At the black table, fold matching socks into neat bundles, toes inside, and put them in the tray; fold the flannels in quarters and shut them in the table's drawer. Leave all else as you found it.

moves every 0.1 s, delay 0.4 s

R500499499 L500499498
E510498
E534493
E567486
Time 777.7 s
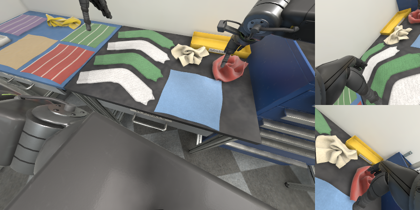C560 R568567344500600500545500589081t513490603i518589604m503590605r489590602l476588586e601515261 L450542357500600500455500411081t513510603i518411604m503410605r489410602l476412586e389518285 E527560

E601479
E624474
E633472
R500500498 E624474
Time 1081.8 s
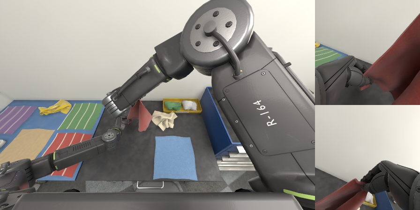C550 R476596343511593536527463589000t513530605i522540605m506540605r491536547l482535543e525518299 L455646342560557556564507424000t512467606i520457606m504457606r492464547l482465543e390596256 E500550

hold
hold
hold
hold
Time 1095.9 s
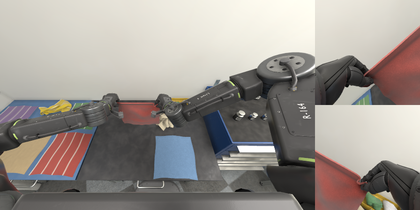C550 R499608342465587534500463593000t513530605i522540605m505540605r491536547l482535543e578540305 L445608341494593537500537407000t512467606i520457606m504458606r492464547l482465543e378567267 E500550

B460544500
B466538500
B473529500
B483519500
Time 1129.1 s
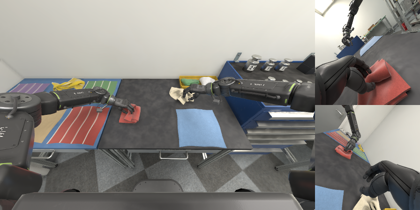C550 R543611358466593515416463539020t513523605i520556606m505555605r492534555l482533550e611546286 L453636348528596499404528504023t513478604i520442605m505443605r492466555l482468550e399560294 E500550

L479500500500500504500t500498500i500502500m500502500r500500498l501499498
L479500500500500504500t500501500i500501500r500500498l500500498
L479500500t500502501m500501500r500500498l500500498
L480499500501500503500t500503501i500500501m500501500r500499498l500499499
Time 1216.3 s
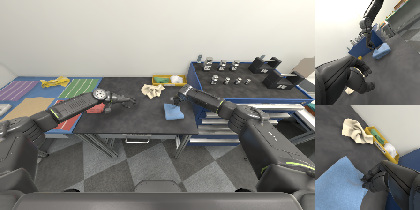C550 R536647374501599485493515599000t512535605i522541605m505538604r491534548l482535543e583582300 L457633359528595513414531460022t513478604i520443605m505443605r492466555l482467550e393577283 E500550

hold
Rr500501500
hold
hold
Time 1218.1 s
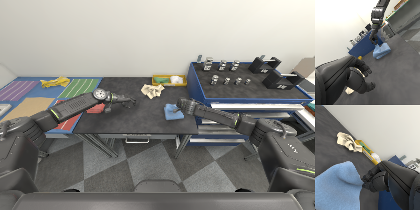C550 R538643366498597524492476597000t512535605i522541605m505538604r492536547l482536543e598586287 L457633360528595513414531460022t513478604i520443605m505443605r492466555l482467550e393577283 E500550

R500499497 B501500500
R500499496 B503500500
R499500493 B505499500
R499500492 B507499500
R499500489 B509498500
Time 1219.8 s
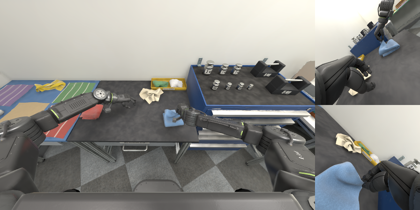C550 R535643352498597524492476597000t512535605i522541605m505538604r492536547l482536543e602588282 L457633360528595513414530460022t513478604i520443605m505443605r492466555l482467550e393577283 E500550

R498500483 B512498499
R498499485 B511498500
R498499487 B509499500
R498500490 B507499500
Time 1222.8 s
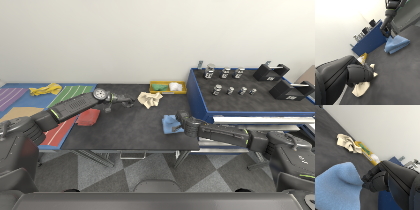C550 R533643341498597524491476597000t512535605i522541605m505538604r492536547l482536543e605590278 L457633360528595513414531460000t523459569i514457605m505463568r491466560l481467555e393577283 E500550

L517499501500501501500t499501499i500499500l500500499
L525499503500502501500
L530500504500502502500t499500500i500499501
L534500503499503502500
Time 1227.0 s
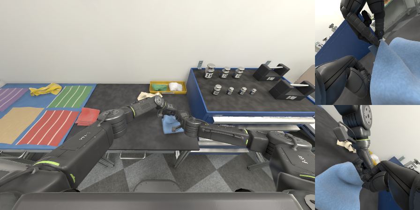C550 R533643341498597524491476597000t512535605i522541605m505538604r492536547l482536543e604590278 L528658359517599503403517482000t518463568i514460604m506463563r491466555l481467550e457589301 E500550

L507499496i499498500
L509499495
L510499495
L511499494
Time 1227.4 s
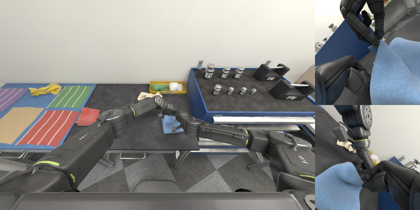C550 R533643341498597524491476597000t512535605i522541605m505538604r492536547l482536543e604590278 L529658359517599503403517482000t518463568i515461604m506463563r491466555l481467550e457589301 E500550

L511499494i500501500
L511499495i500502499
L509499496i500503499
L508498496i500503499
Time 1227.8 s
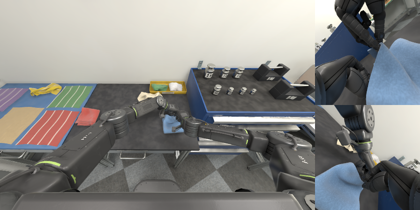C550 R533643341498597524491476597000t512535605i522541605m505538604r492536547l482536543e604590278 L532658358517599503403517482000t518463568i514460604m506463563r491466555l481467550e460589301 E500550

Li500503499
L502499497i500503499
L500499498i500502499
Li499497501
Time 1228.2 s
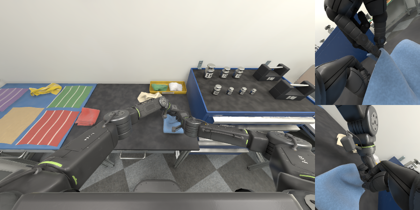C550 R533643341498597524491476597000t512535605i522541605m505538604r492536547l482536543e604590278 L535658357517599503403517482000t518463568i515463603m506463563r491466555l481467550e463589300 E500550

Li499495502
Li499494503
hold
Li499497501
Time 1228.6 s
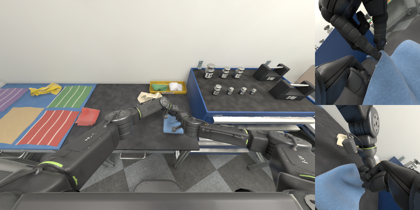C550 R533643341498597524491476597000t512535605i522541605m505538604r492536547l482536543e604590278 L536658357517599503403517482000t518463568i515464602m506463563r491466555l481467550e464589300 E500550

hold
L499496499
L498488500
L497480503
L494474506i500501500e486485511
L490471508
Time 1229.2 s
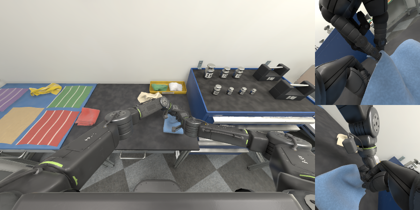C550 R533643341498597524491476597000t512535605i522541605m505538604r492536547l482536543e604590278 L536658357517599503403517482000t518463568i514460604m506463563r491466555l481467550e463589300 E500550

L483469511i500501500
L476469512
L469471513
L465475511500498499500
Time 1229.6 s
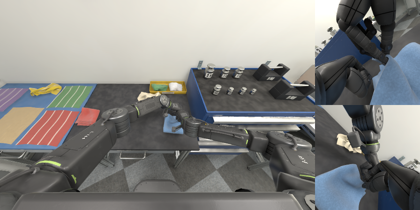C550 R533643341498597524491476597000t512535605i522541605m505538604r492536547l482536543e604590278 L535651359517599503403517482000t518463568i514459605m506463563r491466555l481467550e459585303 E500550

L462479509500496498500
L461482508500495497500
L460485506501494496500e460493499
L459487505501494496500
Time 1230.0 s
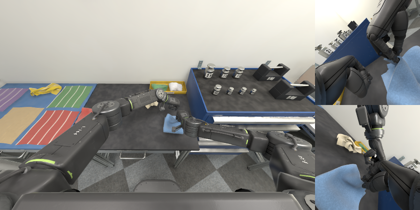C550 R533643341498597524491476597000t512535605i522541605m505538604r492536547l482536543e604590278 L526642363517598504403517482000t518463568i514460605m506463563r491466555l481467550e449580306 E500550

L460490504501494497500
L462493502500495497500
L466495501500495498500
L472497500500496498500
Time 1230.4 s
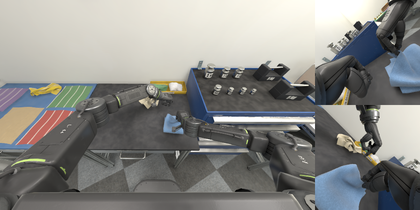C550 R533643341498597524491476597000t512535605i522541605m505538604r492536547l482536543e604590278 L516637365520598505405520477000t518463568i514460605m506463563r491466555l481467550e435578306 E500550

L482498499
hold
hold
hold
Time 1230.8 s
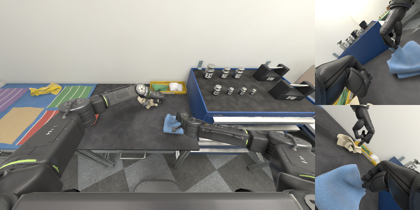C550 R533643341498597524491476597000t512535605i522541605m505538604r492536547l482536543e605590278 L503635367522597508407524470000t518463568i514460605m506463563r491466555l481467550e425578304 E500550

hold
hold
L500499499
hold
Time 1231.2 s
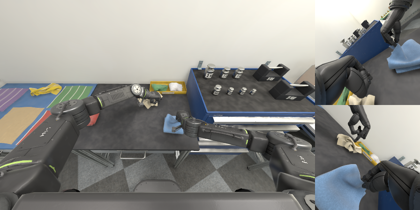C550 R533643341498597524491476597000t512535605i522541605m505538604r492536547l482536543e604590278 L501635367523597508408524470000t518463568i514460605m506463563r491466555l481467550e423578303 E500550

L501499499
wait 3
R499501503497500500500
R497503507493499499500
R496506511488499499500
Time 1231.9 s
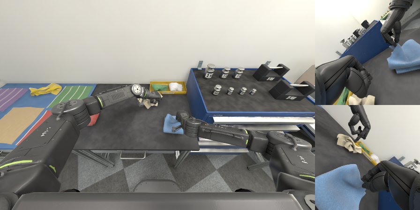C550 R533643341498597524491476597000t512535605i522541605m505538604r492536547l482536543e604590278 L501635367523597508408524470000t518463568i514460605m506463563r491466555l481467550e424578303 E500550

R495508514485499498500
R495510516483499498500
R495511517483499498500
R496512516483498499500
R496513515484497499500
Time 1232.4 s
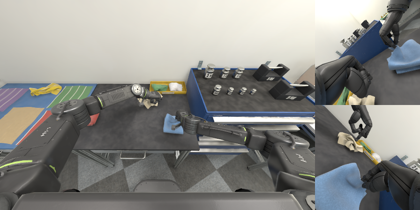C550 R532645343499599514490486599000t512535605i522541605m505538604r492536547l482536543e602589281 L501635367523597508408524470000t518463568i514460605m506463563r491466555l481467550e424578303 E500550

R497513513485497499500
R498512511488497498500
R498507507492498499500
R499503503
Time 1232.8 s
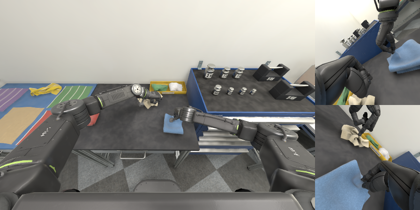C550 R531649348500600497489503599000t512535605i522541605m505538604r492536547l482536543e596587288 L501635367523597508408524470000t518463568i514460605m506463563r491466555l481467550e424578303 E500550

hold
hold
hold
Rt502511496i496494497m500498498
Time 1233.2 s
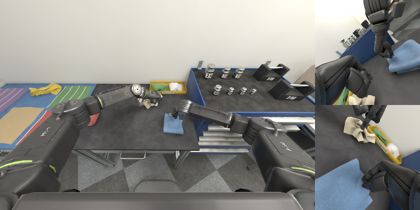C550 R530653351502599483486517597000t512535605i522541605m505538604r492536547l482536543e592587291 L501635366523597508408524470000t518463568i514460605m506463563r491466555l481467550e424578303 E500550

Rt501501499i498503500m501508500r500500502l501498502
Rt501489500i499513501m501517502r500498504l501498505
Rt501484500i500516500m501520501r500498507l501498506
Rt501482500i500516499m500518501
Rt500489500i498511498m499513499r500499504l500500503
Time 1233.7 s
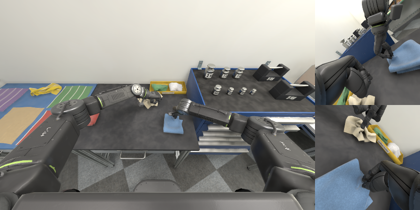C550 R530653351502599483486517597000t512536604i521542605m505540604r492536547l482535543e592587291 L501635367523597508408524470000t518463568i514460605m506463563r491466555l481467550e424578303 E500550

Rt500497500i498505499r500500502
Ri499499500m500503500l500500501
Rm500500501
Rt500501500i500496501m501499501
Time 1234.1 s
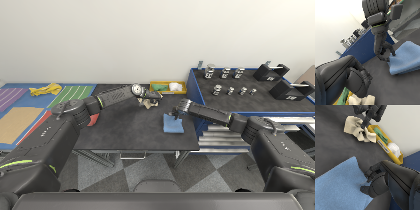C550 R530653351502599483486517597026t513520604i521559605m505559605r492534554l483533549e592587291 L501635367523597508408524470000t518463568i514460605m506463563r491466555l481467550e424578303 E500550

Rm500498500
Ri500497500m500498500
Rm500498500
hold
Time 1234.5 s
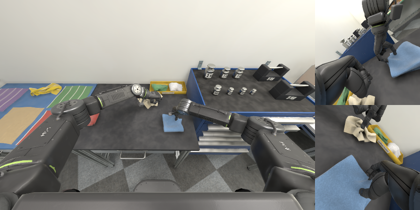C550 R530653351502599483486517597030t513519604i520561605m505562605r492534555l482533550e592587291 L501635367523597508408524470000t518463568i514460605m506463563r491466555l481467550e424578303 E500550

Rm501499501
Ri499500500m501499501
hold
Rm500499500
hold
R499502500i500501500
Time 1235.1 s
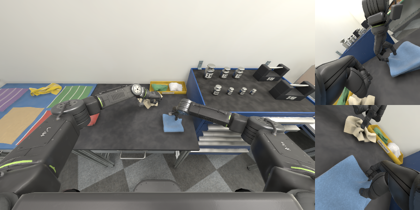C550 R530653351502599483486517597026t513520604i520558605m506559606r492534555l482533550e592587291 L501635367523597508408524470000t518463568i514460605m506463563r491466555l481467550e424578303 E500550

R499505500
R500508500m500499499
R500509500
R500509500i500502500
R500508500
R500506500
Rm500501500
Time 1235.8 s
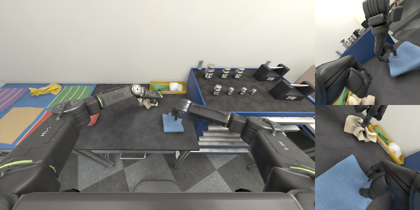C550 R530655351502599483485517597026t513520604i520558605m505559605r492534555l482533550e591588291 L501635367523597508408524470000t518463568i514460605m506463563r491466555l481467550e424578303 E500550

Ri500502501
Rm500502501
Rt500502500i500503501
Rm500503502
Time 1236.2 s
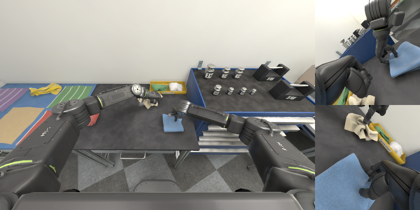C550 R530657352502599483485517597026t513519604i520558605m505557604r492534555l482533550e591589292 L501635367523597508408524470000t518463568i514460605m506463563r491466555l481467550e424578303 E500550

R501502499499500499500t500505500i500495500m500498501
R501502498498500499500m500497501
R501503497496500499500t500505500i500494500m500497501
R501503497496500500500t500506500i500494500m500497501
R501502496496500500500t500506500i500494500m500497501
R501502496496500499500t500507500i500493500m500496501e497497504
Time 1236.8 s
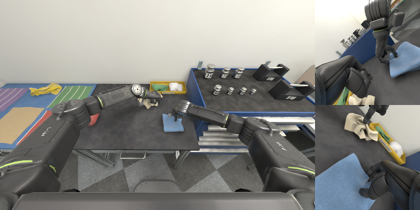C550 R530657352503598482486518597022t513520605i520555606m505554604r492534555l482533550e590589292 L501635367523597508408524470000t518463568i514460605m506463563r491466555l481467550e424578303 E500550

R501503495495500499500t500502499i500493499m500496500e497497505
R501503495495500499500i500492499m500495500
R501503495495500499500i500492499m500495500
R500502496495500499500i500493499
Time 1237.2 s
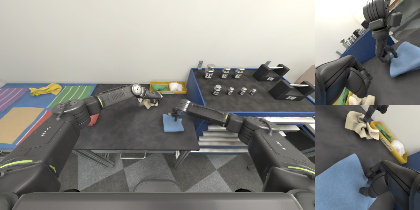C550 R530657351503597478486523596015t513522605i520549606m505550605r492534555l482533550e590588292 L501635367523597508408524470000t518463568i514460605m506463563r491466555l481467550e424578303 E500550

R500502496i499493498m500496500
Rm500496500
Rm500496501
Rm500496500
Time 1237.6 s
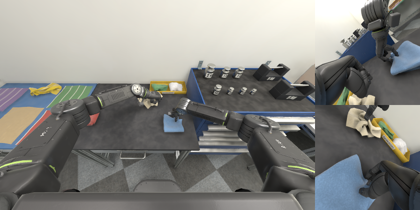C550 R531657350504596472486528595012t513519605i521542606m505545605r492534555l482533550e589587294 L501635367523597508408524470000t518463568i514460605m506463563r491466555l481467550e424578303 E500550

Rm500496500
Rt500509499i499497499m500499499
R501501498t501515497i498495498m500497498r500500498l500500498
R501498497501500500500t501521495i497493497m499494497
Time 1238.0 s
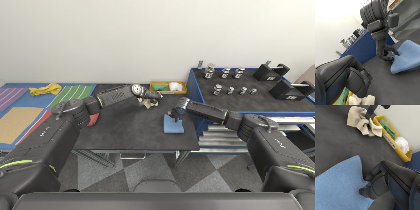C550 R531657350504596471486529595009t513518605i520539605m505541605r492534555l482533550e589586294 L501635367523597508408524470000t518463568i514460605m506463563r491466555l481467550e424578303 E500550

R502494496503500501500t501521495m499494497r500500497
R502489495504500501500l501500498
R502486494505500501500m500494497r500500498
R502486495506500501500t501518494r500500498l501500498
R501487495505500501500r500500498l500500498
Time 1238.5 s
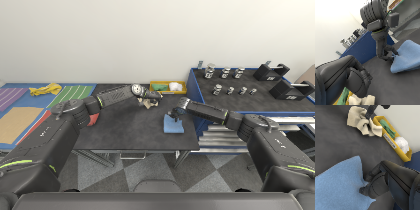C550 R531656349504596473486527595003t513523605i520538604m504539604r492534553l482533548e590586293 L501635367523597508408524470000t518463568i514460605m506463563r491466555l481467550e424578303 E500550

Rm500494497r500500498l500500498
R500495498r500500498l500500498
R500498499r500500498
Rl500501498
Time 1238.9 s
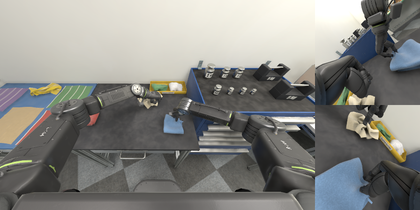C550 R531652348503598479486522597002t513524605i520538604m504539604r492534551l483533546e593585292 L501635367523597508408524470000t518463568i514460605m506463563r491466555l481467550e423578303 E500550

Rt501518495r500501499
hold
R500498498502500500500t501515496i498495498m500495498r499501499l500501499
R501495497503500500500t500512497i498496498m500496498r499501499
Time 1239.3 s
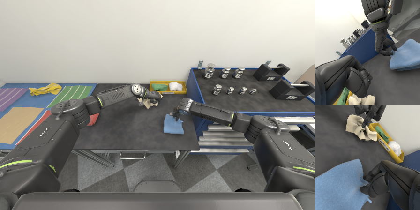C550 R531651348503598479486521597002t513524605i520538604m504539605r492534548l482534543e594585291 L501635367523597508408524470000t518463568i514460605m506463563r491466555l481467550e423578303 E500550

R501491495506500501500t500511497m500497498
R501488493507500501500t500510498i499497499m500497499r500501500l500500501
R502487493508500501500t500509498m500498499r500500501
R502486493509500501500t500508498r500500502l500499502
R502487493509500501500r500499502
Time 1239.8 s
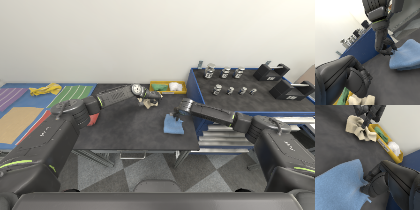C550 R532649347502599483486517597003t513523605i519538604m505539605r491535547l482535543e595585290 L501635367523597508408524470000t518463568i514460605m506463563r491466555l481467550e423578303 E500550

R501488493508500501500i499498499r500499502l501499502
R501491494506500501500t500507499m500498499
R500494496r500500502
Rl500500501
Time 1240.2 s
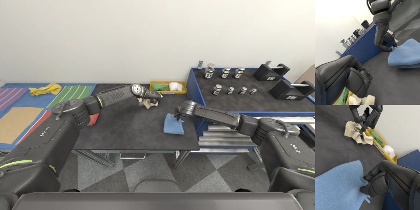C550 R532646346501600491485509599003t513523605i520539604m505539605r491535549l482534544e599584287 L501635367523597508408524470000t518463568i514460605m506463563r491466555l481467550e423578303 E500550

hold
R500499499l500500501
hold
hold
